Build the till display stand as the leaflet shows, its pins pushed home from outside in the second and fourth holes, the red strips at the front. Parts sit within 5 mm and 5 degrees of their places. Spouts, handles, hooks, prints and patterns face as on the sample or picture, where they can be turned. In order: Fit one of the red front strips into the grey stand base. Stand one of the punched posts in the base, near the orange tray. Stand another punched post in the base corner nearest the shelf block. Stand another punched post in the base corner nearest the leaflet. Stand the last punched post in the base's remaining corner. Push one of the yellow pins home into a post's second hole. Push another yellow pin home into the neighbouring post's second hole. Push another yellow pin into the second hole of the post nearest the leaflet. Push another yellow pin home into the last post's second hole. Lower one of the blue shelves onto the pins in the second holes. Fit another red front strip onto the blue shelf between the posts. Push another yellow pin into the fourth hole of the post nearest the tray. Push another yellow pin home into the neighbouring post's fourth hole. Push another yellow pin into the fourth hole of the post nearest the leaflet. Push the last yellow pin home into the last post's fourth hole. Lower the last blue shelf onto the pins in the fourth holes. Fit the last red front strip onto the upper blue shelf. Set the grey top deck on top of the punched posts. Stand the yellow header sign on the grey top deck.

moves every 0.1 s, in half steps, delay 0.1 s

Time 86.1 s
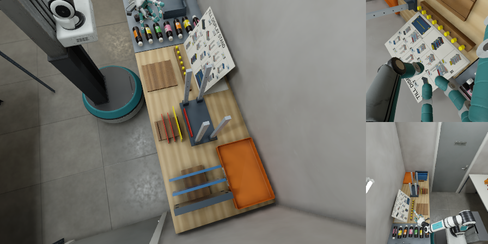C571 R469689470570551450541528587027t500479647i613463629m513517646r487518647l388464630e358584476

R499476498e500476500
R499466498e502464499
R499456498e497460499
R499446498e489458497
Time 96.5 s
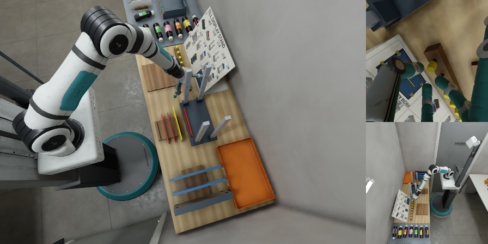C571 R516732392538591518457500590027t500479647i613463629m513517646r487518647l388464630e452589343

hold
hold
hold
R498504496
R498514496
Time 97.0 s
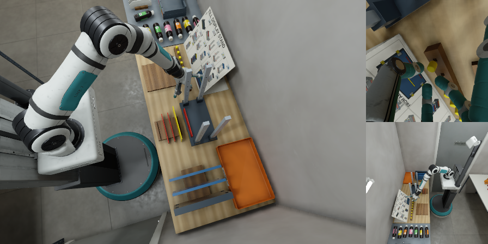C571 R516732392538591518457500590027t500479647i613463629m513517646r487518647l388464630e452589343

R499524498
R497528499t500502500m499499500r501498500
R497522499t500505500m497497500r503496500
R498514496t500505500r503496500
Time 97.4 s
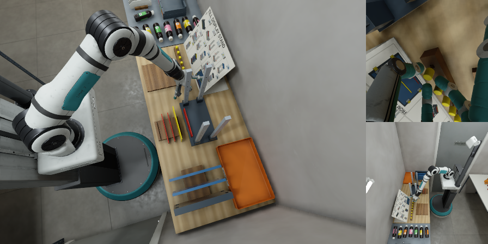C571 R516737392538591518457500590026t500480647i613463629m513517646r488517647l388464630e454592344

Rt500505500m497496500r503495500
R498500496t500505500m497496500r503495500
Rt500505500m497496500r503495500
Rm497496500r504495500
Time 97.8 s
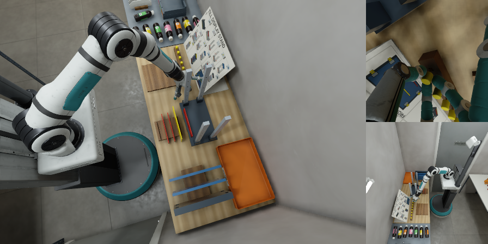C571 R516739392538591518457500590014t500486647i613463629m509513647r491512647l388464630e454594344

R496494497t500506496m497496497r504495496l499500499
R498490496t500517489i497501502m492488491r510487490l502500501
R499472498t500526481i494502505m487482484r514481483l505501504
R498456496t500527480i494502505m486480483r515480482l506502505
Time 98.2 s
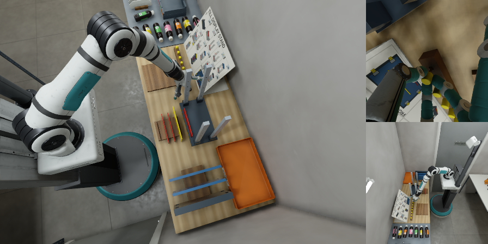C571 R516737392538591518457500590011t500487646i610464631m508511646r492511647l391465633e454593344

R496458497i494502505m486481484l505502504
R498472496t500526481i494502505r514480483l503501502
R498486496i494502504l502501501
Ri494502504
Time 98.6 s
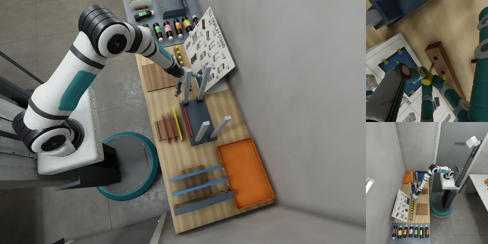C571 R516730392538591518457500590010t500488646i602467638m508511646r493510646l402468641e452587342

Ri494502504
Ri493502504l497499498
Ri493502504
hold
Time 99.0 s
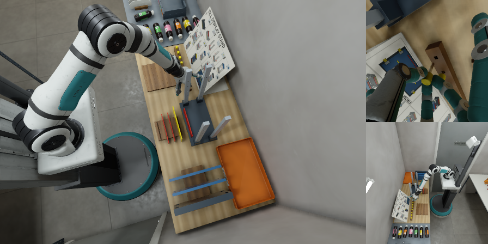C571 R516730392538591518457500590010t500488646i595469642m508511646r493510646l404469643e452587342

R497488499502502499500i495502502m487481485
R498468501504504500500
R497440504504510500500
R496414505507516501500
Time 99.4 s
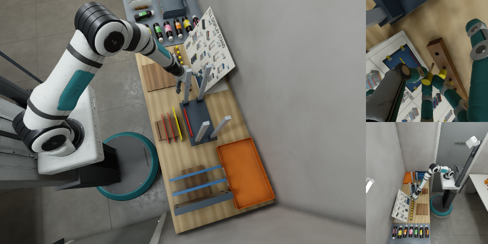C571 R516723393539590518461498592010t500488646i589471645m508511646r493510646l403469642e450583341

R494400505510518502500
R497392504510520502500
R499388503509520504500
R503388501510518506500
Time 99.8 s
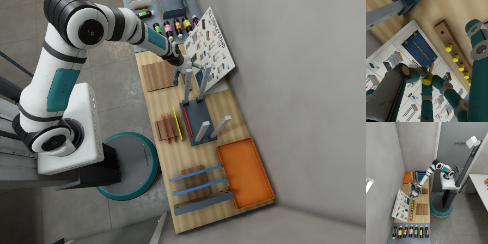C571 R515704394541589519473492596010t500488646i589471645m508511646r493510646l403469642e444572336

R505388497510518506500
R506388495509518509500
R511388490510518511500
R517390485513516511500
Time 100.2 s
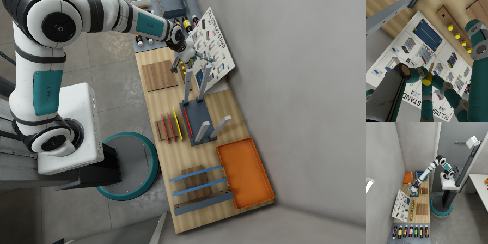C571 R517680394538590520487484598010t500488646i589471645m508511646r493510646l403468642e436561327

R521392475513514511500
R524396465511514512500
R530402453512514514500
R534410439513512516500
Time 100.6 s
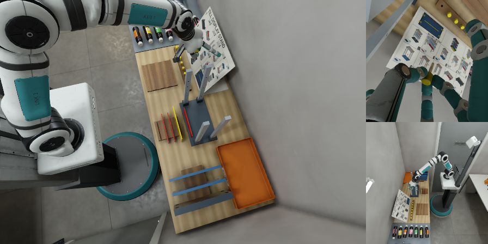C571 R522657389532591524500474597010t500488646i589471645m508511646r493510646l403468642e431554317

R537420429513512516500
R539432419512512514500
R542444413510512515500
R546456406510512515500
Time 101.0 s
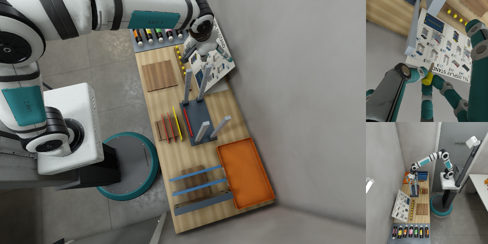C571 R531639371523592531513465593010t500488646i589471645m508511646r493510646l403468642e431550306

R548468403510512515500
R549480400508512516500
R548488398507512514500
R548494398507512514500
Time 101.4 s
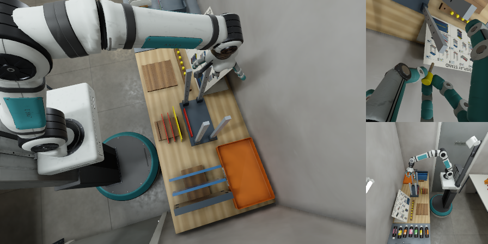C571 R540635353516592535524462589010t500488646i589471645m508511646r493510646l403468642e435551301

R548498398506512515500
R551502399506514515500
R551508399506514515500
R549512400506516515500
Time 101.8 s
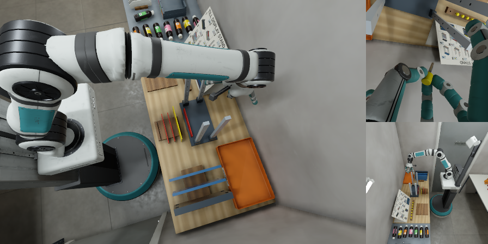C571 R552635331509592539537461584010t500488646i589471645m508511646r493510646l403468642e445556295

R548518401507518514500
R543526401507520514500
R534536401507522514500
R526544403509524513500
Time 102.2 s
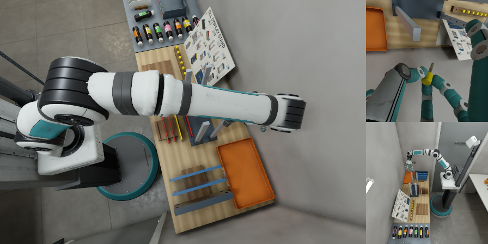C571 R563641307504590543555462574010t500488646i589471645m508511646r493510646l403468642e459568285

R513554408512524514500
R502568413514524513500
R495580426516522514500
R492590441516520514500
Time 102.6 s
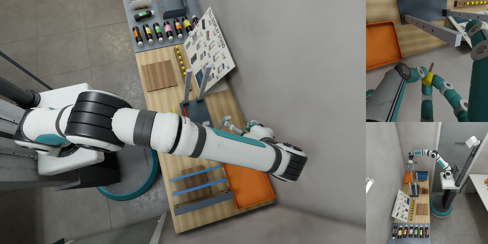C571 R564653291503586551569462561010t500488646i589471645m508511646r493510646l403468642e464574277

R491600462518518513500
R491606482519516510500
R488608502519514510500r513479483
R482604518520512512500
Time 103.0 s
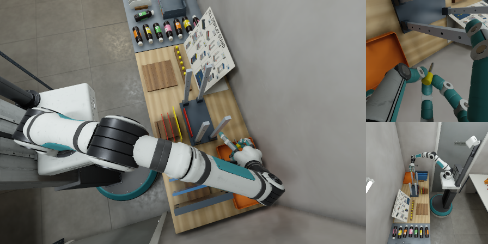C571 R563676284502578562580462546010t500488646i589471645m508511646r493510646l402468642e470585269

R477600534519510515500
R476596544517508516500
R473590543515508517500
R470580534515508519500
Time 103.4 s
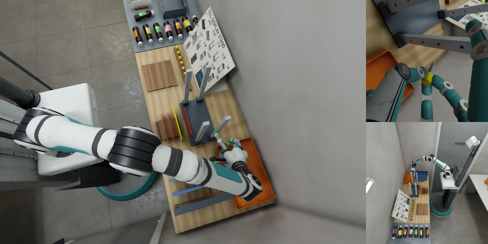C571 R558700293497568573588467534010t500488646i589471645m508511646r492510646l402468642e477600267

R472564519513508516500
R475546508509508513500
R481528503505504509500
R489510501502502504500
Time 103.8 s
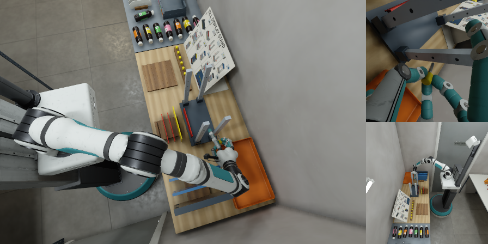C571 R553710296495562578593474527010t500488646i589471645m508511646r492510646l402468642e479607267

hold
hold
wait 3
R497498504
hold
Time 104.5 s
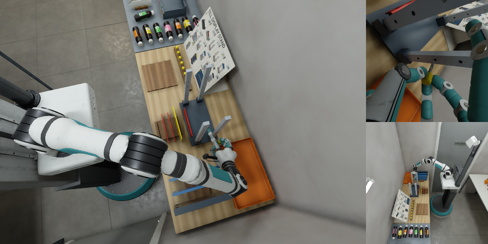C571 R553711296494562578593474527010t500488646i589471645m508511646r492510646l402468642e479608266

hold
R496496502
hold
hold
